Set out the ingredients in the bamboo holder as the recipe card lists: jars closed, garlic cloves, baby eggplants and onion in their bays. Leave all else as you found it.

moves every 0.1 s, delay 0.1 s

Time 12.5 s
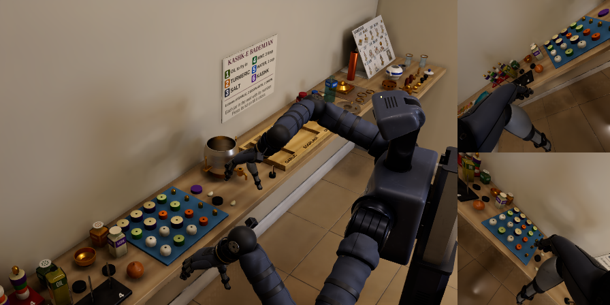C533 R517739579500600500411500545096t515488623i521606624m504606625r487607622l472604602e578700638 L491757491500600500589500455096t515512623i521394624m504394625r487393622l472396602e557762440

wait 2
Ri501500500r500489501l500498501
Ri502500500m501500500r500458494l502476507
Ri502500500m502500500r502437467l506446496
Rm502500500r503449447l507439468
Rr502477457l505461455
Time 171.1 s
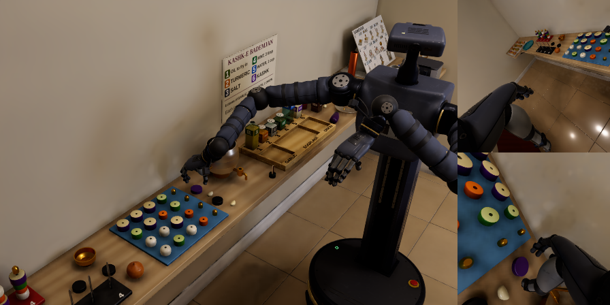C533 R473787647507597523404500528057t515511624i524583625m506583625r490540566l478539560e534721697 L590708550500600500585500552096t515512623i521394624m504394625r487393622l472396602e673704536

hold
R500505500500500501500
R501512500
R501517500
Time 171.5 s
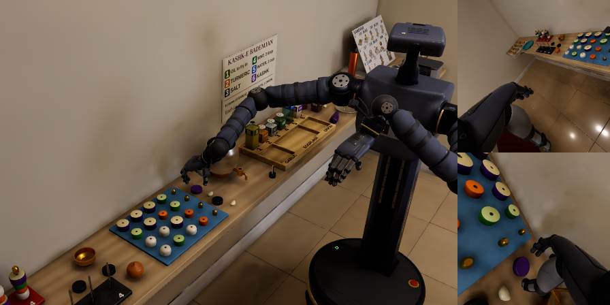C533 R473789647507597523404500528057t515511624i524583625m506583625r490540566l478539560e534721697 L590708550500600500585500552096t515512623i521394624m504394625r487393622l472396602e673704536

R500518501
R500514501
R500508500
R501504500
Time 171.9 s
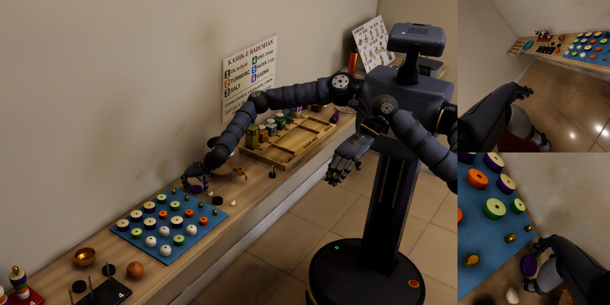C533 R473795647507597523404500528057t515511624i524583625m506583625r490540566l478539560e535723695 L590708550500600500585500552096t515512623i521394624m504394625r487393622l472396602e673704536

hold
R500500500
Rt500506500i500495500m500496500
Rt500507500i500494500m500495500
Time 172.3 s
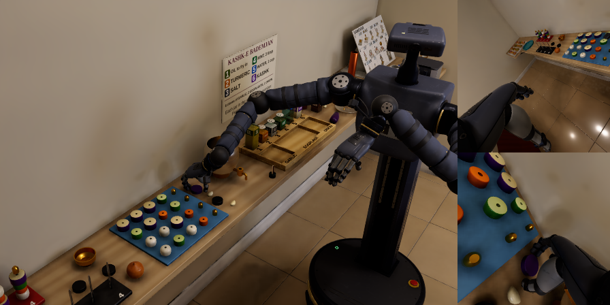C533 R473796647506597523404500528056t515511624i524583625m506583625r490540566l478539560e535724695 L590708550500600500585500552096t515512623i521394624m504394625r487393622l472396602e673704536

Rm500495500
Rt500504500i500495500m500495500
Rt500504500i500496500m500495500
Ri500496500m500495500
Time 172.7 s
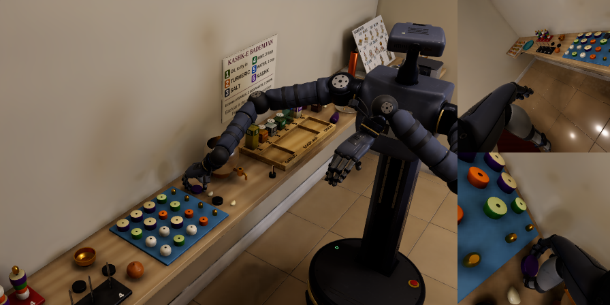C533 R473796647506597523404500528043t515518625i524576625m506576625r490540566l478539560e535724695 L590708550500600500585500552096t515512623i521394624m504394625r487393622l472396602e673704536

Rt500501500i499500500m500499500
Rt501510498i499496500m500496499r500500498l501500498
Rt502520495i499492498m500492497r500500497l501500497
Rt502526493i499488498m500488496
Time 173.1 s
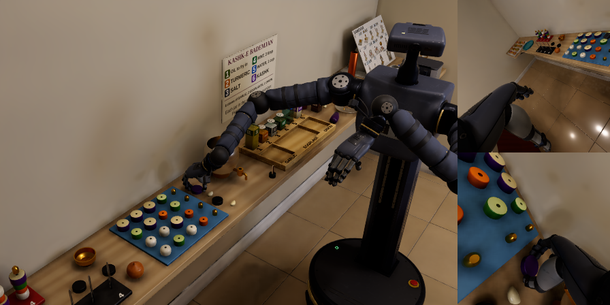C533 R473796647506597523404500528041t515519624i524575625m506575625r490540565l479539559e535724695 L590708550500600500585500552096t515512623i521394624m504394625r487393622l472396602e673704536

Ri499487497r500500497l501500497
Ri498486497m500487496r500500497
Rt502524494l501500498
Rr500500497l500500498
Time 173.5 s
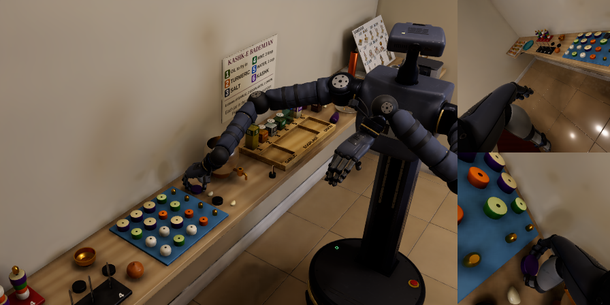C533 R473796647506597523404500528039t515521624i524575625m506574625r490540562l479539556e535724695 L590708550500600500585500552096t515512623i521394624m504394625r487393622l472396602e673704536

hold
R501498500r500501497l500500498
R501490500
R501479501r500501498l500501498
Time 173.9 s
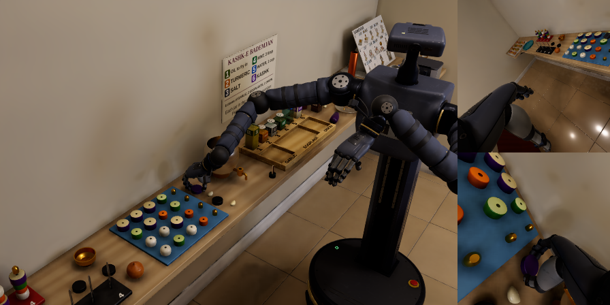C533 R473795647507597523404500528039t515520624i524575625m506574625r490540559l479539553e535724695 L590708550500600500585500552096t515512623i521394624m504394625r487393622l472396602e673704536

R501467502
R502458504
R503452504i499486498r499501499l500501499
R504450504
